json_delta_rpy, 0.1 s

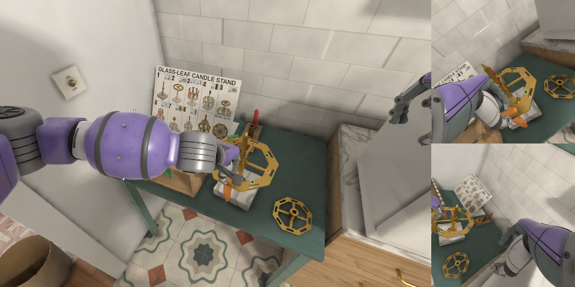R 439 -300 1172, -1 0 -100, 97 25 -1, 41, tips 15 19 124, 24 75 125, 6 75 125, -10 40 66. L 449 24 948, 2 -4 -100, -94 33 -3, 27, tips 15 -26 125, 24 -68 126, 6 -67 125, -10 -42 61. Base. Camera 123 12 1400, 70 10 -71, 14 -99 0

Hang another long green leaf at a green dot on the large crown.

{"left": {"position": {"x": 4.7, "y": 13.2, "z": 5.6}, "rotation": {"roll": 0.2, "pitch": 0.2, "yaw": 0.2}, "grip": 0.29, "ring": {"ring_x": 0.0, "ring_y": 0.3, "ring_z": 1.2}}}
